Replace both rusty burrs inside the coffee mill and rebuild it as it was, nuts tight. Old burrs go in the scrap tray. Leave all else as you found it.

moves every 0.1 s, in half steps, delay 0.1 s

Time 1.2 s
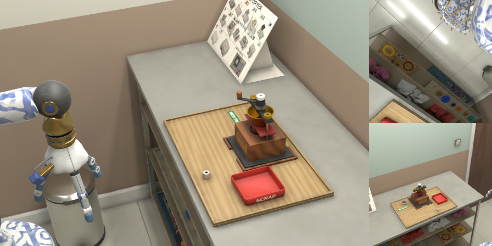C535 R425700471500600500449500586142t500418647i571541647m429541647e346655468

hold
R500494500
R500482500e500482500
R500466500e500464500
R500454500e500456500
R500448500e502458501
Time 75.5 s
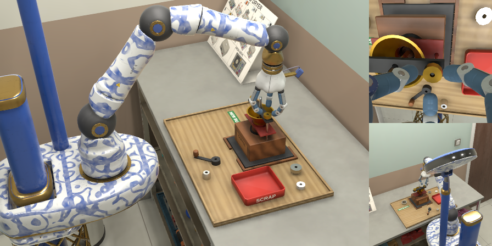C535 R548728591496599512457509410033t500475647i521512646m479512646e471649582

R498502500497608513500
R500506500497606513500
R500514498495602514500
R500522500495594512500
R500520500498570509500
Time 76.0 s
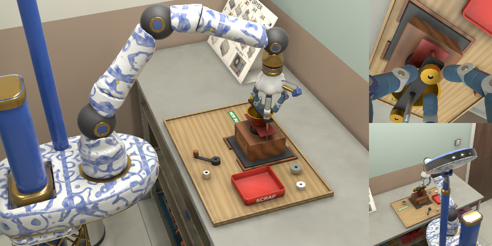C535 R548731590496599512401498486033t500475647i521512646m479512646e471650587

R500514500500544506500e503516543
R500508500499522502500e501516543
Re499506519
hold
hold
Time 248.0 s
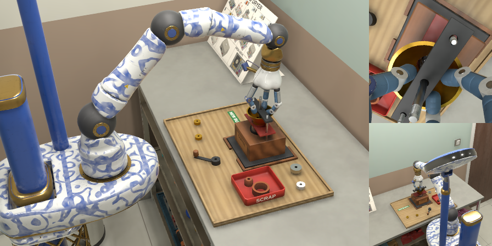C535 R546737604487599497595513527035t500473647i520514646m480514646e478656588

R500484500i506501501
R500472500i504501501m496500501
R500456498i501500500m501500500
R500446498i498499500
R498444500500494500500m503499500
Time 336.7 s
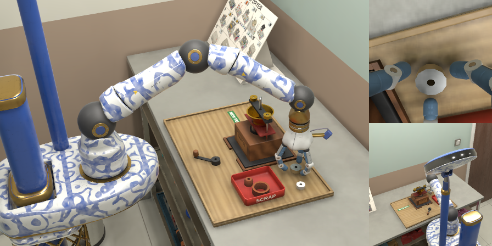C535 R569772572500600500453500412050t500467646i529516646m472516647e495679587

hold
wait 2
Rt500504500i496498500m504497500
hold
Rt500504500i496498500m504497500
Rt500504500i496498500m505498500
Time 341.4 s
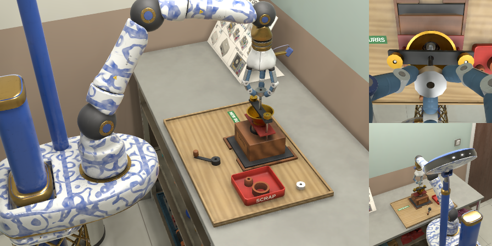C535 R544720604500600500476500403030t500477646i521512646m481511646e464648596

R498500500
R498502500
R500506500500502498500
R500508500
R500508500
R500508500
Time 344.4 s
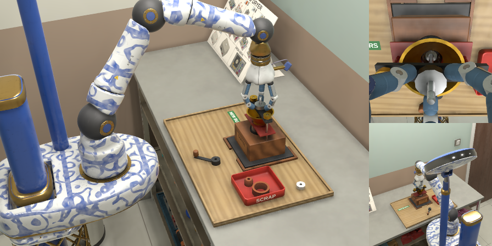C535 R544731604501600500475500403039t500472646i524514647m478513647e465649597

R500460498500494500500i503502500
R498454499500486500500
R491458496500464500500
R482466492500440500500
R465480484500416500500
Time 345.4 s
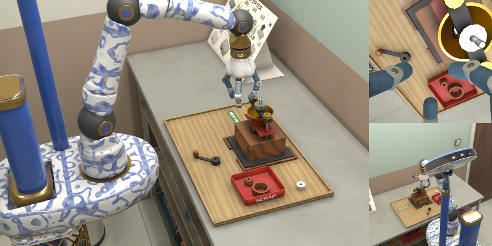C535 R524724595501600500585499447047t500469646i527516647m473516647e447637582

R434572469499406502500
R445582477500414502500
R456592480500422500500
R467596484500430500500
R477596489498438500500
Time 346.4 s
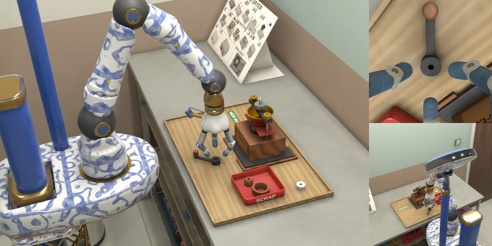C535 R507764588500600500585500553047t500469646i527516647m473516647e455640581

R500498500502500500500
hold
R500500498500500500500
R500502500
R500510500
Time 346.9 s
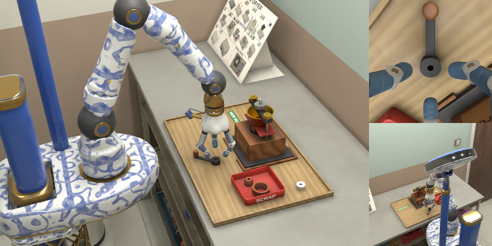C535 R507764588500600500585500553047t500469646i527516647m473516647e455640581

R498520500
R498532500
R498538500
R500532500
R500520500
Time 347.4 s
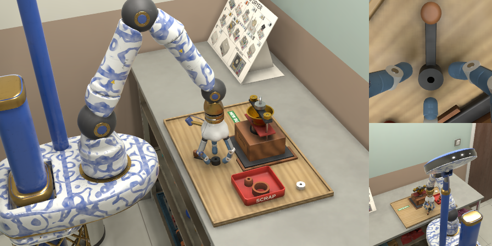C535 R507772588500600500585500553047t500469646i527516647m473516647e461643583

R500508500
hold
hold
Rt500504500i496498500m504497500
hold
Rt500504500i496498500m504497500
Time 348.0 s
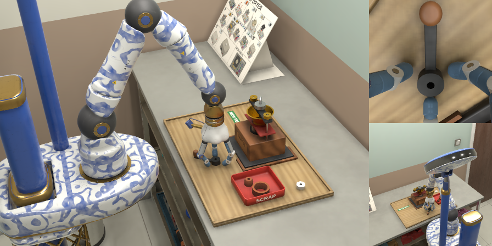C535 R507773588500600500585500553041t500471646i525514647m475514647e462643583

Rt500504500i496498500m505497500
Rt500504500i496498500m505498500
Rt500504500i496497500m505498500
Rt500504500i496497500m505497500
Rt500504500i496497500m505497500
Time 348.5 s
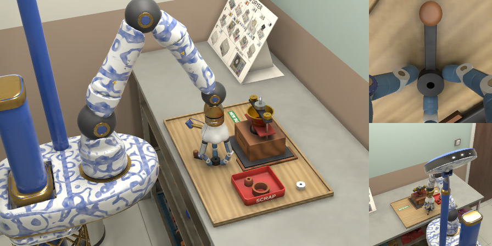C535 R507773588500600500585500553029t500477646i520511647m481511647e462643583

Rt500504500i495498500m502499500
Rt500502499i496498498m504498498
Rt500506497i491495495m509495495
Rt500509495i486492492m515492492
R500496500t500510496
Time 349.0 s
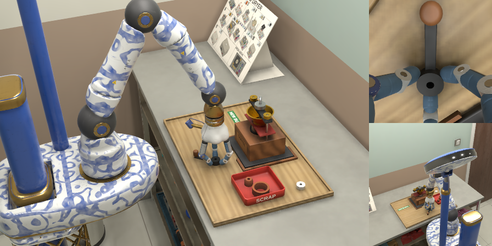C535 R507773588500600500585500553025t500479646i518510646m483510646e462643583

R500486500t500510496
R504468501
R511444503m513493494
R523426509502500501500
R534414512
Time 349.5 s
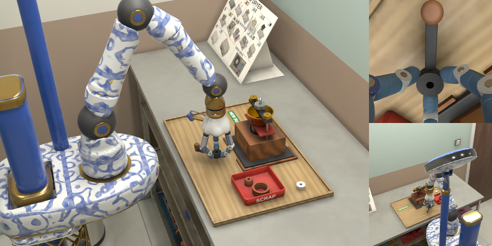C535 R510762589500600501585499553025t500479646i518510646m483510646e455640581

R545410513501500504500
R550412516
R554416517502500501500
R556416519
R559418520502500501500e518510514
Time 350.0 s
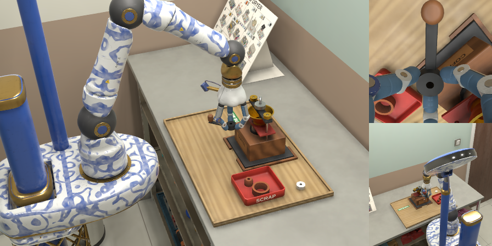C535 R523738593498600502585500553025t500479646i518510646m483510646e453639580

R561420521
R561426521502500501500i488492494
R561432520502500501500
R550446516502500501500
R536464513502500501500
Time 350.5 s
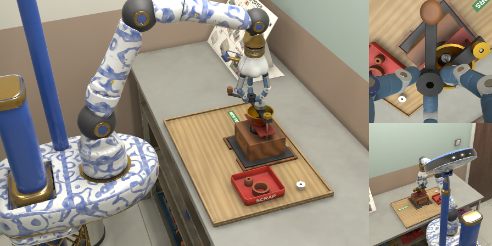C535 R539718599497600504585501553025t500479646i518510646m483510646e462644584

R520482507
R509494502
hold
hold
R503504505500500502500
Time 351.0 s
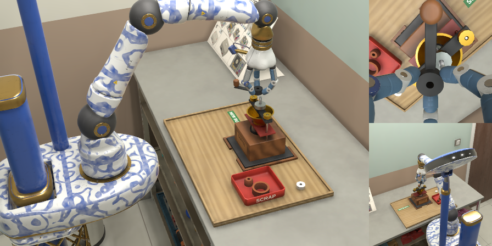C535 R542716600496600504585501553025t500479646i518510646m483510646e464645584

R507510511
R512516515499500504500m512492494
R513520517499500504500
R510518514499498504500
R504510507
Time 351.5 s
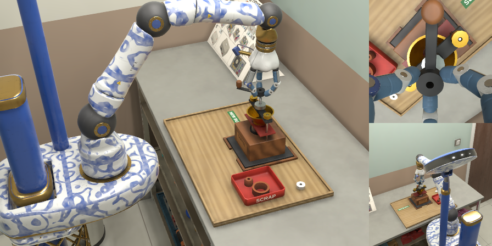C535 R545720603493600504585504553025t500479646i518510646m483509646e470649587

R500504502
hold
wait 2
R500500500
R500502502500498500500
R500506502
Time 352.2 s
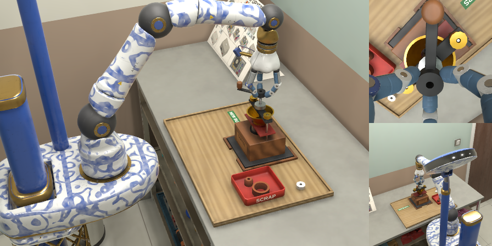C535 R545721604493600504584504554025t500479646i518510646m483509646e470650587

R500508500500498500500
R500508500i488491493m512493494
R500508500
R500506500
hold
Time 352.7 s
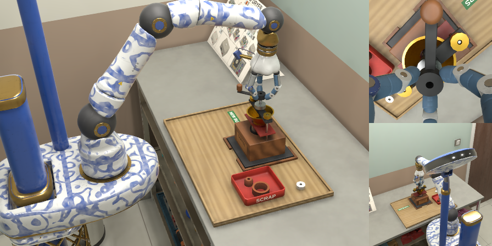C535 R545723604492600503584505554025t500478646i518509646m483509646e471650587

hold
hold
R500506500
R500512500
R500518500498502500500
R500522500
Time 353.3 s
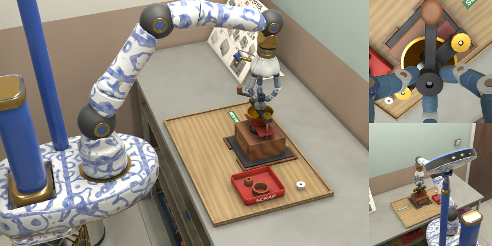C535 R545726604492600503584505554025t500478646i518509646m483509646e471650588

R500518500
R500510500t500511495i488492494m512494495
R500504500
hold
hold
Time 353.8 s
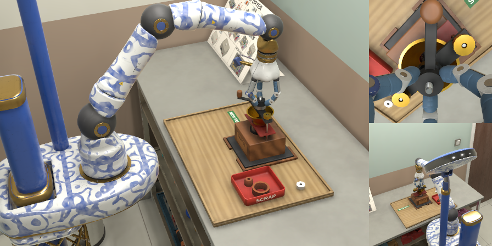C535 R545729604492600503584505554025t500478646i518509646m483509646e471651588

Rt500506498i494496498m506497498
Rt500499500i499500500m500499500
R500498500i501500500m499500500
Rt500498500i501501500m498501500
R500498498i502501499
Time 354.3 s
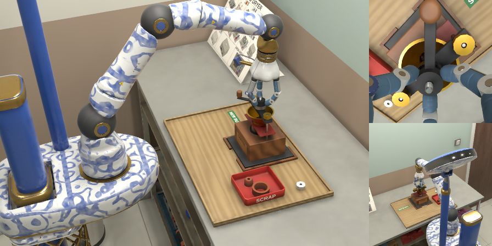C535 R545729604492600503584505554029t500476646i520510647m482510647e471651588

R500494498t500498500m498502500
R500484500t500494500i506504500m493504500
R500474500t500495500m493504500
R504464493500494500500t500496500
R509460479500486498500i502502500m497502500
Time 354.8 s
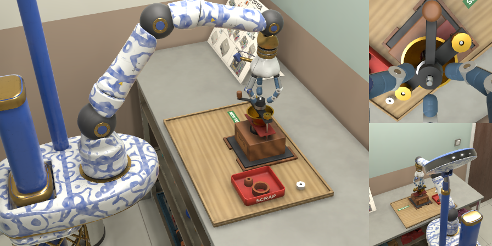C535 R545723603492600502583505555042t500471647i526514647m475514647e471650587

R520468458501478496500
R529480437501472496500
R539498420501472496500
R544512412499474496500
R543526411499476496500
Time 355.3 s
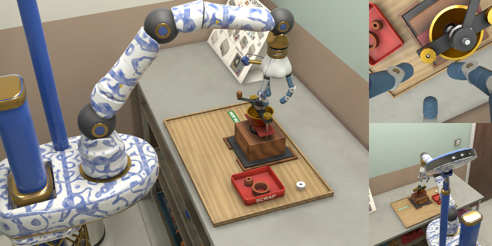C535 R554720585495600502568502573044t500470647i526515646m474515647e476653580

R542536413499478496500
R541548417499478496500
R538558422499480496500
R532568432499482496500
R528578441499482496500
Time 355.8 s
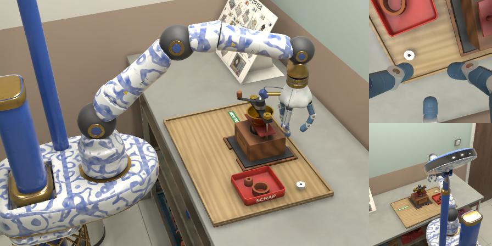C535 R565734563497600501552501586044t500470647i526515646m474515647e486661570

R523586453499482496500
R519590462499484496500
R512590474500486498500
R506586484500486498500
R504564491499490496500
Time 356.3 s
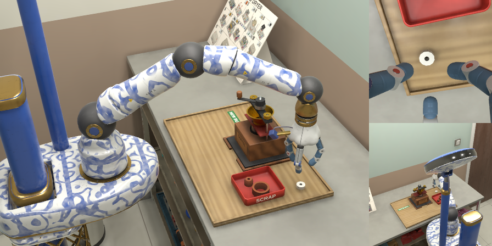C535 R569758554499600500538500593044t500470647i526515646m474515647e493671565

R501538496
R500518500500498498500
hold
hold
hold
hold
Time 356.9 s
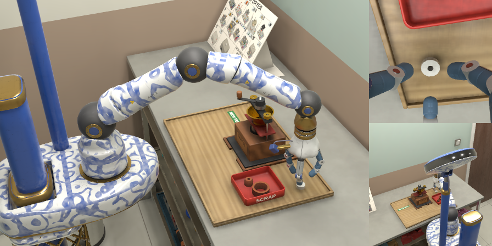C535 R570764554500600500535500594044t500470647i526515646m474515647e494673565

R500510500t500502500i498499500m502499500e504506507
R500522500t500503499i496498499m505498499
R500532502t500502500i498499500m502499500
R500538500t500503499i496498499m504497499
R500532500t500500501i500501500m499500500
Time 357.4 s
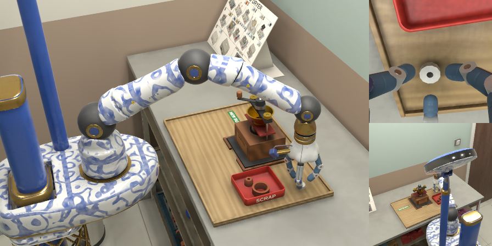C535 R570770554500600500535500594038t500473646i523513646m477513646e496676566

R500520500
R500508500i502501501
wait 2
Rt500504499i498499500m502499500
Rt500506500i493496500m507496501
Ri491495500m509495501
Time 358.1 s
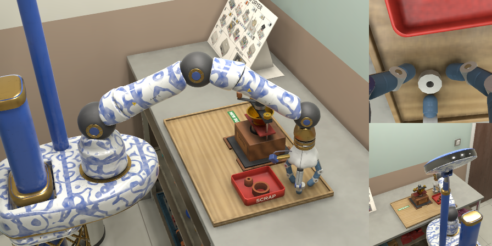C535 R570773554500600500535500594038t500474647i524514647m477513646e497677566

Rt500505500i495497500m504498500
Rt500505500i495497500m505498500
Rt500504499i496498498m505497498
Rt500507497i491495495m510494495
Rt500510495i486492492m514491492
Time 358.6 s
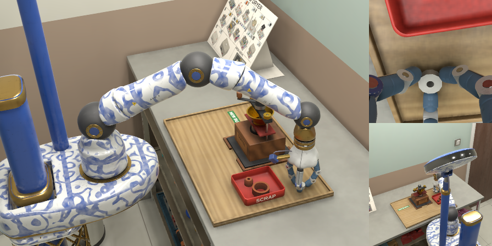C535 R570773554500600500535500594023t500480647i517510647m483510647e497677566

Rt500510495m514492492
R498490500500498500500i488493494
R498476500500494500500
R497452503500482500500m513493493
R496428507500466500500
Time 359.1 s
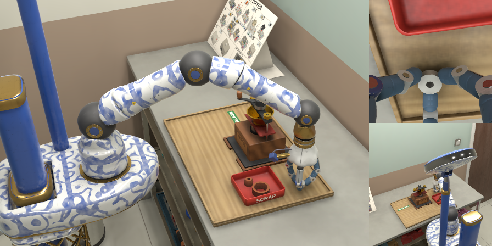C535 R569769554500600500532500595021t500481646i516509646m484509646e495674565

R492410517500452500500
R488402526500442500500
R483404537500438500500
R476408545500436502500
R471414555499432502500
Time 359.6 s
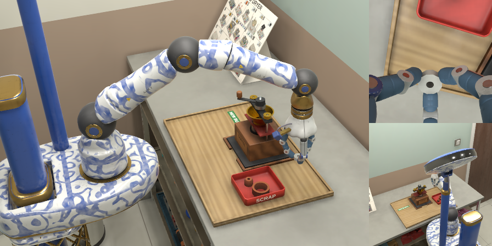C535 R566745561501600500482500598021t500481646i516509646m484509646e486661566

R469420564500430500500
R465428573500428500500
R462436576500428502500
R459446581500424502500
R457452583500420502500
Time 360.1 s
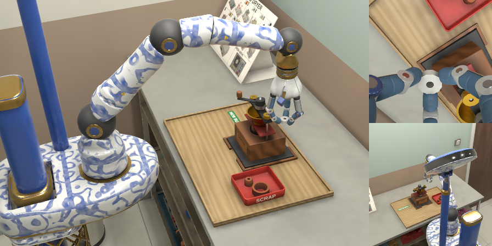C535 R556725580500600500424500564021t500481646i516509646m484509646e476651570

R457458583500412500500
R460466578500408500500
R471480557500426502500
R484492533500446502500
R489496523502452501500
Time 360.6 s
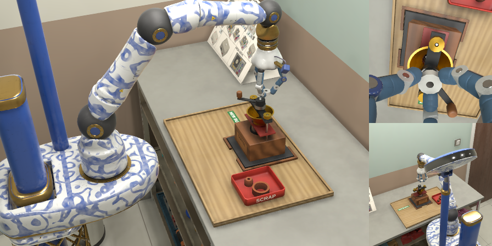C535 R547716599500600499400500494021t500481646i516509646m484509646e470647573

R489496521502454501500e507502478
R490498517502460501500e522512447
R494500508502466500500e529522435
R499498502502480500500e520518456
R499496502500492500500
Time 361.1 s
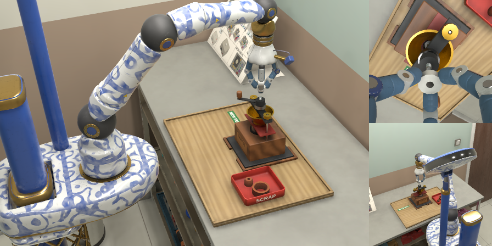C535 R544716603500600500410500457021t500481646i516509646m484509646e475651563

hold
hold
R500506500
R500514502502500500500
R500522502
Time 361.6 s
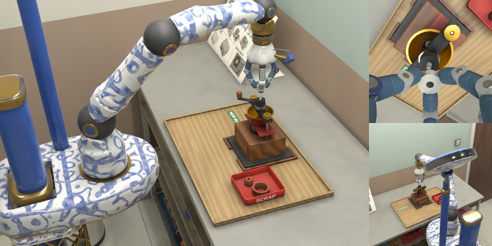C535 R544716604500600499410499456021t500481646i516509646m484509646e475651562

R500526502502500500500
R500524502
R500518500
R500514500
R500512500
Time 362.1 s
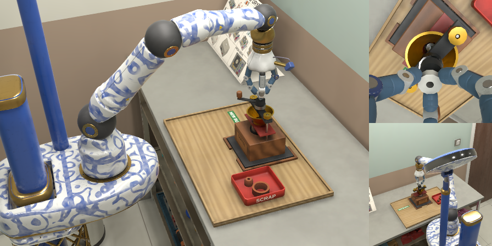C535 R545722604500600501410500456021t500481646i516509646m484509646e476652561

R500508500
hold
R500500500i489492494
hold
hold
R500500500500516500500
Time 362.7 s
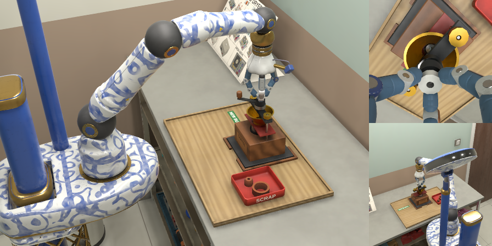C535 R544724604500600501410500456021t500481646i516509646m484509646e476652561

R498498500500538500500
R498498500498566500500
R500500500499588502500i489494495m511493494
R500500500500602502500
R500498500500610500500
